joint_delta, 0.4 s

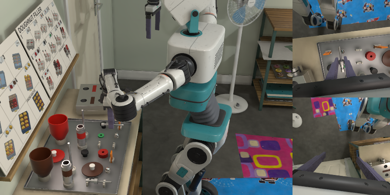R joints -13 130 24 109 -51 84 -150, 382 -336 298, 0 0 -100, 0 100 0, 128. L joints 74 71 -83 128 81 -87 75, 349 288 72, 0 0 -100, -32 95 0, 23. Torso joints 355. Base. Camera -351 1618 1128, 31 -79 -52, -93 -37 1

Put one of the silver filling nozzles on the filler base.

R502500501499502502499500 L533291498447506450663477 T498 B500500500
